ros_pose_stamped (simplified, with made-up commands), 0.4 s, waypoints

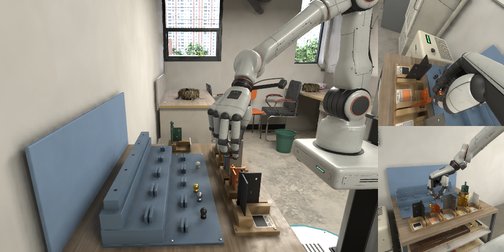R 522 190 96, 5 7 -100, 57 82 9, 2, tips 21 54 176, 33 76 178, 8 79 178, -14 61 79, -31 59 73. Base. Camera 675 801 359, -3 -96 -29, -100 4 0
pose: {position: {x: 0.5219, y: 0.1899, z: 0.0959}, orientation: {x: 0.300, y: 0.953, z: 0.040, w: 0.016}}
gripper: {position: 0.0019}
thumb: {thumb_x: 0.0209, thumb_y: 0.0541, thumb_z: 0.1763}
index: {index_x: 0.0334, index_y: 0.0761, index_z: 0.1778}
middle: {middle_x: 0.0084, middle_y: 0.0785, middle_z: 0.1777}
ring: {ring_x: -0.0142, ring_y: 0.0609, ring_z: 0.0795}
little: {little_x: -0.0309, little_y: 0.0591, little_z: 0.0725}
base: {forward: 0.0000, left: 0.0000, turn_left: 0.000}

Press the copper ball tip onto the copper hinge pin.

pose: {position: {x: 0.5205, y: 0.1898, z: 0.0922}, orientation: {x: 0.300, y: 0.953, z: 0.034, w: 0.013}}
gripper: {position: 0.0000}
thumb: {thumb_x: 0.0224, thumb_y: 0.0678, thumb_z: 0.1721}
index: {index_x: 0.0316, index_y: 0.0686, index_z: 0.1750}
middle: {middle_x: 0.0081, middle_y: 0.0724, middle_z: 0.1749}
ring: {ring_x: -0.0144, ring_y: 0.0614, ring_z: 0.0790}
little: {little_x: -0.0299, little_y: 0.0582, little_z: 0.0733}
